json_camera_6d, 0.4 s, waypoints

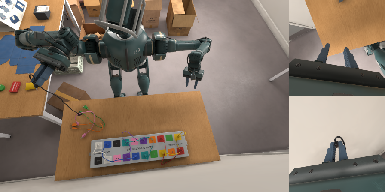R -381 -52 501, -38 88 -30, -93 -35 13, 11. L 302 -69 908, 12 68 72, -86 -29 42, 42. Base. Camera 1045, 4 -41 -91
{"right": {"position": [-0.381, -0.052, 0.501], "rotation": [-0.007, -0.327, -0.945, -0.926, -0.354, 0.129], "gripper": 0.011}, "left": {"position": [0.302, -0.069, 0.908], "rotation": [-0.497, 0.670, -0.551, -0.859, -0.294, 0.418], "gripper": 0.042}, "base": [0.000, 0.000, 0.000]}

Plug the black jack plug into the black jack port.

{"right": {"position": [-0.382, -0.051, 0.503], "rotation": [-0.007, -0.326, -0.945, -0.927, -0.353, 0.128], "gripper": 0.000}, "left": {"position": [0.303, -0.069, 0.908], "rotation": [-0.498, 0.670, -0.551, -0.859, -0.294, 0.418], "gripper": 0.042}, "base": [0.000, 0.000, 0.000]}
